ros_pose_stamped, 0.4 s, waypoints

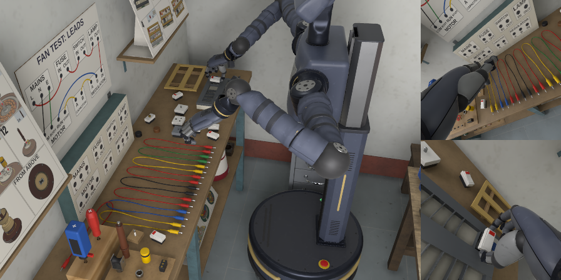R 464 -319 861, 8 -18 -98, 99 -8 9, 26, tips 15 18 124, 15 73 125, 6 45 63, -10 43 56, -22 42 51. L 380 390 1069, 0 0 -100, -100 0 0, 0, tips 64 -96 80, 23 -80 105, 5 -84 111, -13 -78 106, -31 -69 91. Base. Camera 155 1460 1947, 15 -77 -63, -99 -16 -3
right_pose: {position: {x: 0.4642, y: -0.3185, z: 0.8615}, orientation: {x: 0.733, y: 0.673, z: -0.032, w: 0.091}}
right_gripper: {position: 0.0256}
right_thumb: {thumb_x: 0.0148, thumb_y: 0.0185, thumb_z: 0.1243}
right_index: {index_x: 0.0151, index_y: 0.0734, index_z: 0.1252}
right_middle: {middle_x: 0.0063, middle_y: 0.0448, middle_z: 0.0626}
right_ring: {ring_x: -0.0100, ring_y: 0.0425, ring_z: 0.0558}
right_little: {little_x: -0.0219, little_y: 0.0421, little_z: 0.0506}
left_pose: {position: {x: 0.3802, y: 0.3897, z: 1.0688}, orientation: {x: 0.707, y: -0.707, z: 0.000, w: 0.000}}
left_gripper: {position: 0.0000}
left_thumb: {thumb_x: 0.0643, thumb_y: -0.0960, thumb_z: 0.0800}
left_index: {index_x: 0.0230, index_y: -0.0803, index_z: 0.1048}
left_middle: {middle_x: 0.0047, middle_y: -0.0842, middle_z: 0.1110}
left_ring: {ring_x: -0.0134, ring_y: -0.0784, ring_z: 0.1061}
left_little: {little_x: -0.0314, little_y: -0.0688, little_z: 0.0912}
base: {forward: 0.0000, left: 0.0000, turn_left: 0.000}

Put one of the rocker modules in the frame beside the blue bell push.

right_pose: {position: {x: 0.4623, y: -0.3164, z: 0.8593}, orientation: {x: 0.737, y: 0.671, z: -0.024, w: 0.078}}
right_gripper: {position: 0.0105}
right_thumb: {thumb_x: 0.0153, thumb_y: 0.0311, thumb_z: 0.1223}
right_index: {index_x: 0.0164, index_y: 0.0610, index_z: 0.1230}
right_ring: {ring_x: -0.0101, ring_y: 0.0427, ring_z: 0.0557}
right_little: {little_x: -0.0215, little_y: 0.0421, little_z: 0.0504}
left_pose: {position: {x: 0.3802, y: 0.3898, z: 1.0687}, orientation: {x: 0.707, y: -0.707, z: 0.000, w: 0.000}}
left_thumb: {thumb_x: 0.0648, thumb_y: -0.0958, thumb_z: 0.0793}
left_index: {index_x: 0.0229, index_y: -0.0810, index_z: 0.1053}
left_middle: {middle_x: 0.0047, middle_y: -0.0841, middle_z: 0.1110}
left_ring: {ring_x: -0.0134, ring_y: -0.0783, ring_z: 0.1060}
